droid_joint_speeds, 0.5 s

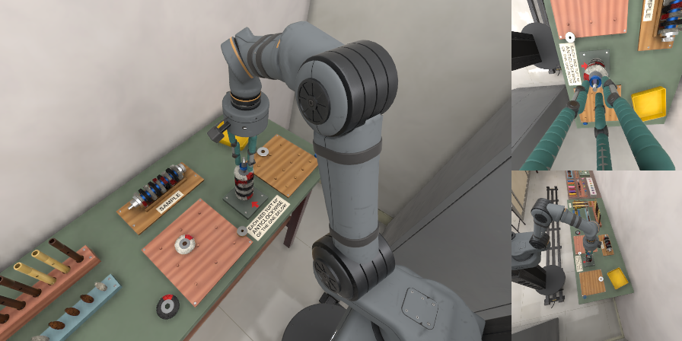R joints -5 23 19 97 -21 76 13, 549 -93 175, -1 1 -100, 79 61 0, 29. Torso joints 761. Base. Camera 252 240 726, 37 -47 -80, -77 -64 2

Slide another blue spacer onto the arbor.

[-0.01, 0.02, 0.04, 0.07, 0.05, -0.13, 0.04, 0.67, 0.000, 0.000, 0.000, 0.000]
